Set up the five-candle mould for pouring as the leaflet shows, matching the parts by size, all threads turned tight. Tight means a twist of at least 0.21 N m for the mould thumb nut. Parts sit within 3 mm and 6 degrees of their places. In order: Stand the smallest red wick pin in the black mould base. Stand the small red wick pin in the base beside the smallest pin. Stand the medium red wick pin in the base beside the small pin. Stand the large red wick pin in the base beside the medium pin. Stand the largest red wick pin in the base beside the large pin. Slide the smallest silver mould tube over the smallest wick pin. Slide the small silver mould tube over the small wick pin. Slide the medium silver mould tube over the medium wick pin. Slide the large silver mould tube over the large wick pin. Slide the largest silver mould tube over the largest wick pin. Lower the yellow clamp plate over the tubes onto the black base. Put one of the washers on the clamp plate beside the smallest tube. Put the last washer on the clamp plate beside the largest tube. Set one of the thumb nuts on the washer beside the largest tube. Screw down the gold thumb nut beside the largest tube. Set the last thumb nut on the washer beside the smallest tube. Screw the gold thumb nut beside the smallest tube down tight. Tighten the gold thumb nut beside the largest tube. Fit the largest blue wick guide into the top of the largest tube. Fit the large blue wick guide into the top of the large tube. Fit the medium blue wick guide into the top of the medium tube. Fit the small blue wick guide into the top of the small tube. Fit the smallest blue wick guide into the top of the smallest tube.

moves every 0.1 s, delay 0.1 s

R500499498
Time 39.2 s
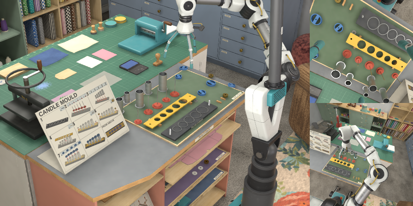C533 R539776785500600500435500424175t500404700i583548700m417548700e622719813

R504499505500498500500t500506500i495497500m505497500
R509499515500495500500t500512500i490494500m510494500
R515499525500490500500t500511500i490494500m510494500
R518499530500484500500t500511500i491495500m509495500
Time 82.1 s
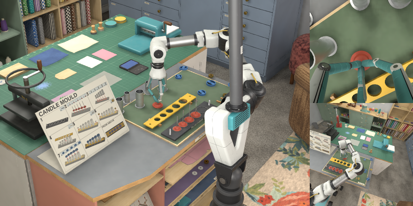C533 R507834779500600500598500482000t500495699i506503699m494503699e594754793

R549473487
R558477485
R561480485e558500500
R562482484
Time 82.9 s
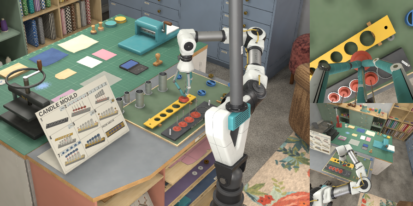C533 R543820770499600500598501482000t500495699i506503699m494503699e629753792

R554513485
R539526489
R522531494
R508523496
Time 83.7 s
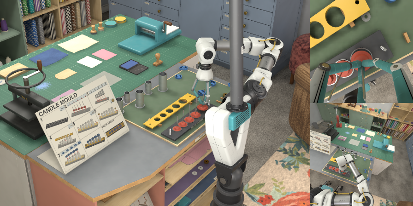C533 R564829765500600500598500482000t500495699i506503699m494504699e649765788

hold
hold
R500503499e506501498
R499508500i492497497e506503499
R499511500e506504499
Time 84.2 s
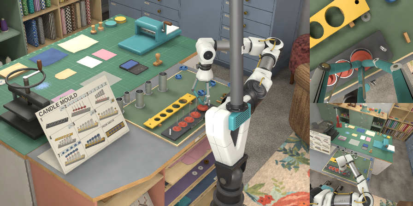C533 R564830765500600500598500482000t500495699i506503699m494504699e649764788

R499511499e505504499
hold
hold
hold
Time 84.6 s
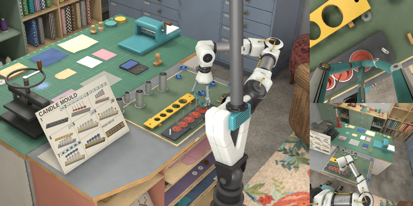C533 R564833765500600500598500482000t500495699i506504699m494504699e649765788

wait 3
R499500499
hold
hold
Rt500503499m507498498
hold
hold
Rt500501500i496498499m504498499
Rt500499500i500499500m500499500
Ri501500500m499500500
R500497498t500498500i501501500m499501500
R499484499t500498500i502502500m498501500
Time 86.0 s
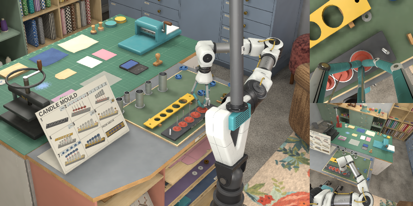C533 R564833765500600500598500482002t500494699i507504700m492504700e649765788

R496468499500501501500t500497500i502502500m498502500
R485454502500503501500t500491500i507504500m493504500
R473451505500504500500t500486500i511506500m489506500
R457461510500504499500t500483500i514507500m486508500e460471509
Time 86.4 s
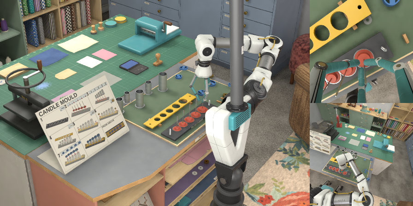C533 R561823766499600500598501480016t500486699i512508700m487508700e648762788

R445474513500504499500t500485500i513507500m487507500e451471509
R438487514500504500500m493504500e446477508
R436495515501504500500e446481506
R435498515501504501500
